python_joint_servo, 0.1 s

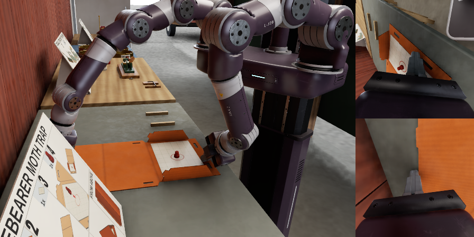R joints 6 82 14 43 -16 25 -63, 636 -278 15, 28 -15 -95, -90 31 -31, 0. L joints -16 73 24 108 -69 -51 58, 233 -29 17, -20 -70 -69, 19 66 -72, 0. Torso joints 874. Base. Camera 890 527 498, -63 -67 -38, -74 67 4
right.servo_j([0.109, 1.430, 0.242, 0.752, -0.278, 0.434, -1.103])
right.gripper.move(0.000)
left.servo_j([-0.276, 1.266, 0.422, 1.880, -1.198, -0.891, 1.009])
left.gripper.move(0.000)
torso.move(0.874)
base.move(0.000, 0.000, 0.000)

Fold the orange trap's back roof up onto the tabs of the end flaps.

right.servo_j([0.142, 1.263, 0.300, 0.916, -0.065, 0.343, -1.328])
left.servo_j([-0.292, 1.275, 0.426, 1.870, -1.170, -0.881, 1.001])
